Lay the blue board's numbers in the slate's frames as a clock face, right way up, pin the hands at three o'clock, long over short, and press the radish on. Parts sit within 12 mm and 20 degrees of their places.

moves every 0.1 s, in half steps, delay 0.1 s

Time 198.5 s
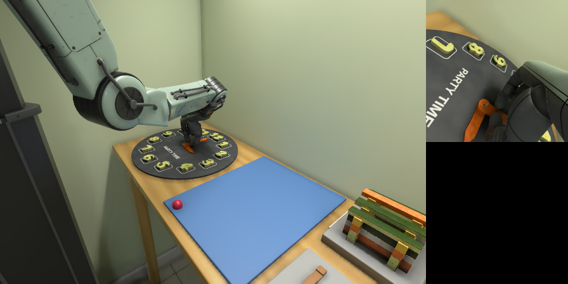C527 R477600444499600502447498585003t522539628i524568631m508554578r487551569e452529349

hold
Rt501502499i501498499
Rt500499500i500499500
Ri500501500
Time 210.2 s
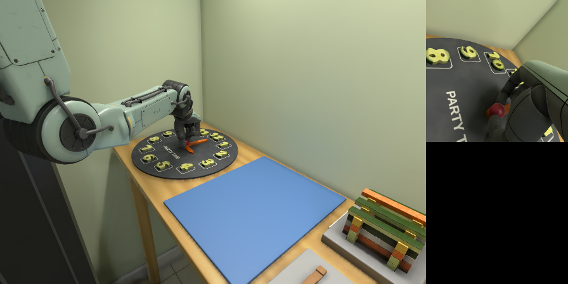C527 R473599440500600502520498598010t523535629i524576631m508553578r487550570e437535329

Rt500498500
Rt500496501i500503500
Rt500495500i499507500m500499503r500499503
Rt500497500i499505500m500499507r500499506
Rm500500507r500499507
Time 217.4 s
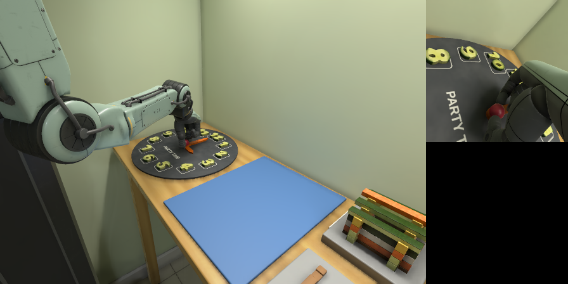C527 R473599440500600502520498598011t522534629i524576631m507552589r486548580e437535329

Rt500499499i500499499
Rt500499499i500498499m500500498r500500498
Rt500500499m501500497r500501497
hold
Rm500500498r500500498
hold
Rr500500499
Rm500500499
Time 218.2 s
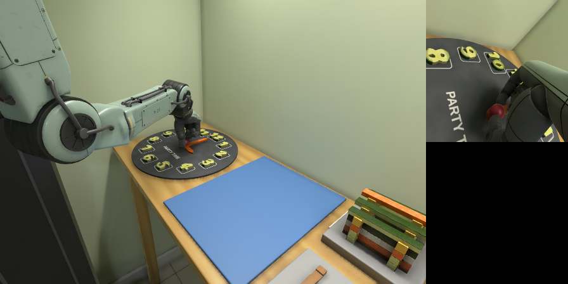C527 R473599440500600502520498598010t522535628i524575631m508552586r486549576e437535329

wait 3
R500498500
R500496500
R500492500
R500488500i500498499r500500499
hold
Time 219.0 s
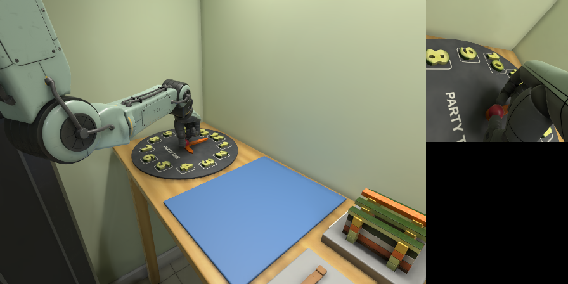C527 R473598440500600502520498598010t522535628i524575630m508552585r486549576e437535330

hold
Rt500501500i500499500
hold
hold
Ri500499500
hold
Ri500498500
R499500498
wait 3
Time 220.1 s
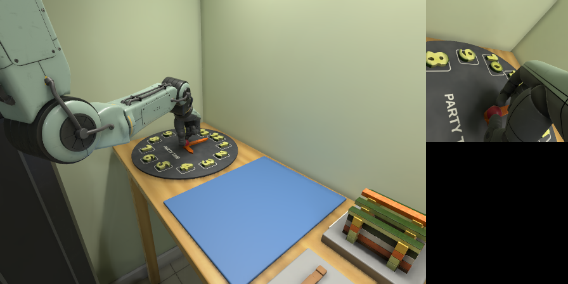C527 R473597440500600502520498598008t522536628i524573631m508552585r486549575e437535329

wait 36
Rt500499503i500501502r500500501
Rt499491512i498511511m500500502r500500502
Rt498481517i497519514m500500503r500499504
Rt498479514i497520512m500501504r500499504
R501498502t498486507i498514506
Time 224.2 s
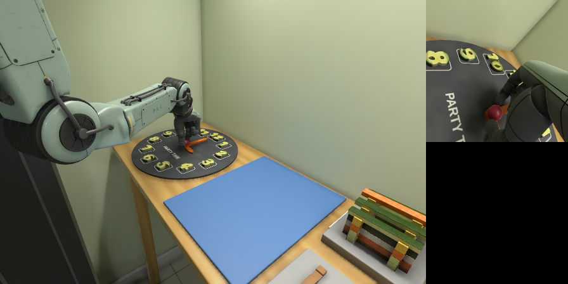C527 R473597440500600502520498598023t521526640i522585642m508552587r486549577e437535329

Ri499508503
Rm500500501
Rt500499500
R500498500
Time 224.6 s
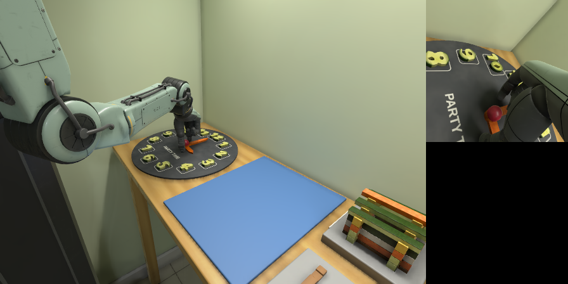C527 R473597440500600502520498598045t520512647i520600648m508553589r486548580e437535329

R500496500
R500490500
R499486498
R499480498
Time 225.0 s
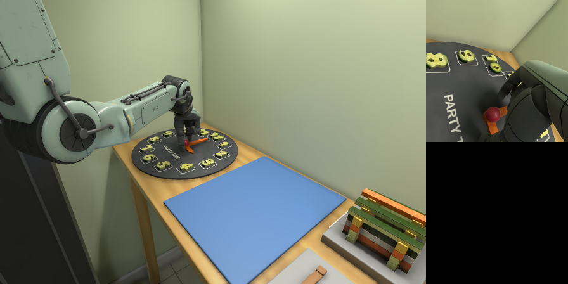C527 R473596440500600502520498598046t520512647i520600648m508553590r486548580e437535329

R500474500
R501462497
R504448494500502500500
R507428485
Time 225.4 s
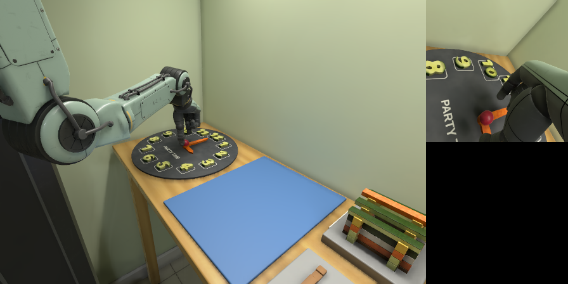C527 R473588439501600502520498598046t520512647i520600648m508553590r486548580e437535329

R511402475
R516392461
R524398445498502501500
R533426425
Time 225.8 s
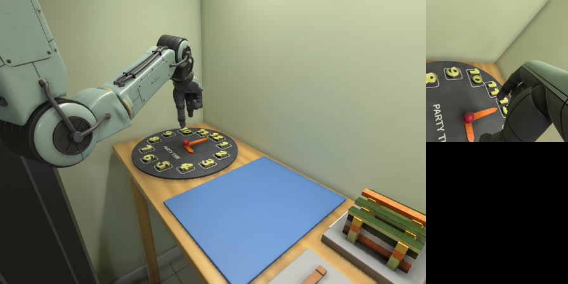C527 R476567432501600503521497598046t520511647i520600648m508553590r486548580e436535327

R543460405498504501500
R545486396
R542498401498504501500
R533496423
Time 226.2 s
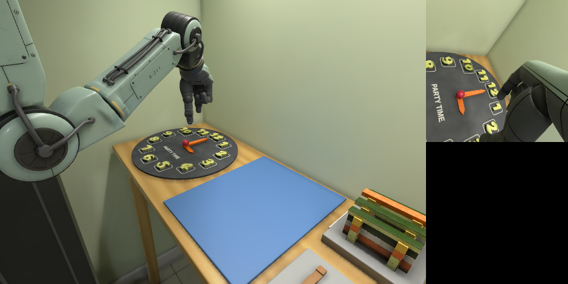C527 R485559412500600503524497597046t520511647i520600648m508553590r486548580e433536320

R522492452
R511492477
hold
R502500499
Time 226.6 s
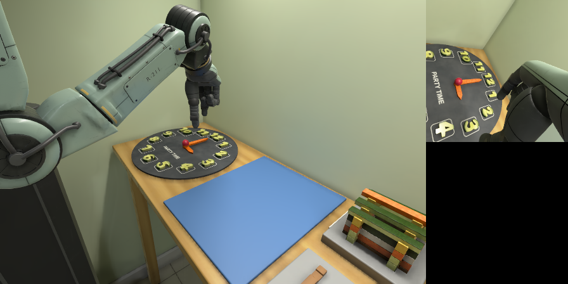C527 R489557403500600503525497597046t520511647i520600648m508553590r486548580e429536317

hold
hold
hold
hold
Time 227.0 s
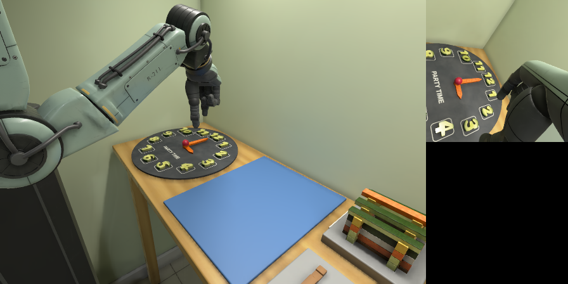C527 R489557403500600502525498597046t520511647i520600648m508553590r486548580e430536317

hold
hold
hold
hold
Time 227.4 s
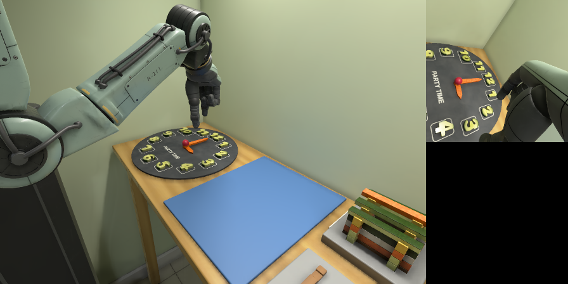C527 R489557403500600502525498597046t520511647i520600648m508553590r486548580e430536317

hold
hold
hold
hold
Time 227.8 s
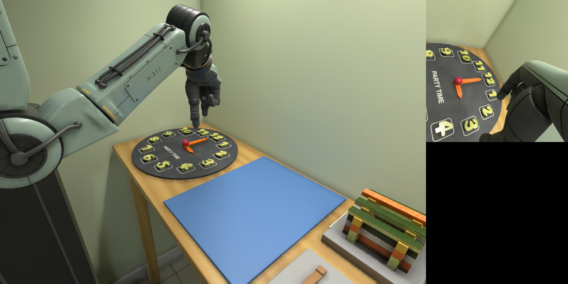C527 R489557403500600502525498597046t520511647i520600648m508553590r486548580e430536317

done
